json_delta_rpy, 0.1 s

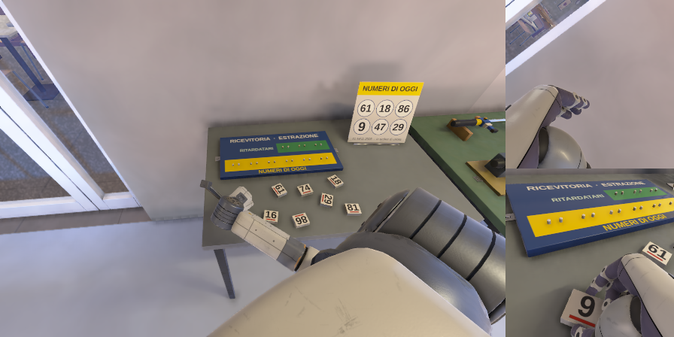R 508 -281 23, 43 8 -90, 18 -98 0, 22, tips 15 22 124, 16 73 125, 6 44 68, -10 40 61, -21 39 55. L 528 48 594, 21 -97 11, -98 -21 -4, 96, tips 15 12 123, 21 -106 124, 4 -106 125, -13 -107 122, -28 -104 102. Base. Head -40 48. Camera 111 -50 712, 52 -43 -74, -64 -77 0

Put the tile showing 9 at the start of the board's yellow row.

{"right": {"position": {"x": 6.2, "y": -5.0, "z": 15.0}, "rotation": {"roll": 0.4, "pitch": -0.3, "yaw": 2.0}, "grip": 0.07}}
